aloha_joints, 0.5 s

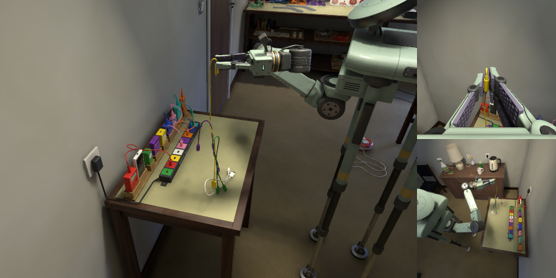R joints -3 114 -57 116 35 -100 -106, 553 446 506, 86 51 0, 51 -86 -1, 10. Torso joints 604. Base. Camera 200 1275 872, 35 -73 -58, -90 -43 0
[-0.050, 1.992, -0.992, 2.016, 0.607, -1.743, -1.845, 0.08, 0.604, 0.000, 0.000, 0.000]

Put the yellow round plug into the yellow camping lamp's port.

[-0.093, 1.997, -0.931, 1.936, 0.599, -1.750, -1.936, 0.00, 0.604, 0.000, 0.000, 0.000]
